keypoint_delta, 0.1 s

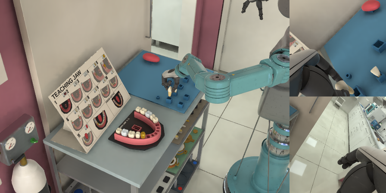R 608 861 1813, 0 100 0, -68 0 74, 96, tips 15 -12 123, 21 106 124, 4 106 125. L 130 1036 1352, 1 100 1, 86 0 -52, 8, tips 15 -29 125, 16 -60 126, 6 -44 68. Base. Camera 1133, 0 63 78, 100 -1 0

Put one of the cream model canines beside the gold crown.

R500500500 L490471473493499502507499497t501493498i501506498m500500498 B500500500
